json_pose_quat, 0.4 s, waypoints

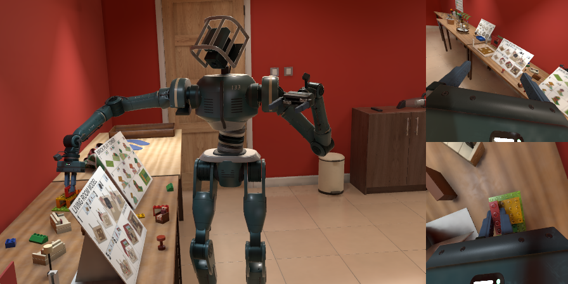R 410 -637 87, 33 0 -95, -1 -100 0, 15. L 417 281 433, 80 -56 -22, -57 -82 3, 110. Base. Camera 2032 313 672, -96 -18 -22, -18 98 -4
{"right": {"position": [0.410, -0.637, 0.087], "rotation": [0.002, -0.986, 0.003, -0.165], "gripper": 0.015}, "left": {"position": [0.417, 0.281, 0.433], "rotation": [0.197, 0.749, -0.225, 0.591], "gripper": 0.110}, "base": [0.000, 0.000, 0.000]}

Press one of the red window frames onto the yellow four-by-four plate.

{"right": {"position": [0.408, -0.637, 0.085], "gripper": 0.000}}
